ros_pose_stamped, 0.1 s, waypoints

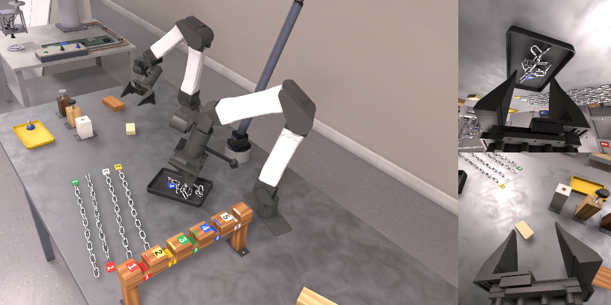R 300 -354 116, 71 48 -52, 66 -71 24, 75. L 238 130 63, 26 -23 -94, 66 75 0, 64. Camera 624 977 839, -42 -70 -58, -88 46 8
right_pose: {position: {x: 0.3005, y: -0.3541, z: 0.1159}, orientation: {x: -0.789, y: -0.370, z: -0.484, w: 0.076}}
right_gripper: {position: 0.0750}
left_pose: {position: {x: 0.2376, y: 0.1305, z: 0.0635}, orientation: {x: 0.350, y: 0.920, z: -0.061, w: 0.166}}
left_gripper: {position: 0.0638}

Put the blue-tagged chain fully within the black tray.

left_pose: {position: {x: 0.2378, y: 0.1303, z: 0.1292}, orientation: {x: 0.350, y: 0.920, z: -0.060, w: 0.166}}
left_gripper: {position: 0.0746}
